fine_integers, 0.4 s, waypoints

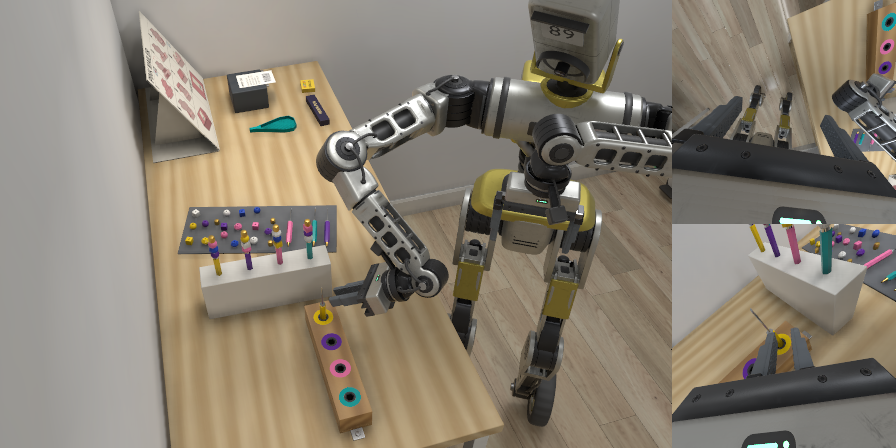R 424 -374 102, 4 -87 -49, -99 3 -14, 20. L 402 -32 340, 0 0 -100, 0 -100 0, 110. Base. Camera 1224 -125 1113, -69 -21 -69, -28 96 -2
42365,-37403,10183,15136,-16897,10296,2027,40240,-3247,33989,31413,6,-5,11000,0,0,0

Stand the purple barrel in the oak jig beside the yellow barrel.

37581,-38011,10596,14073,-23028,9403,2027,40219,-3270,34000,31417,5,5,11000,-1,-1,3
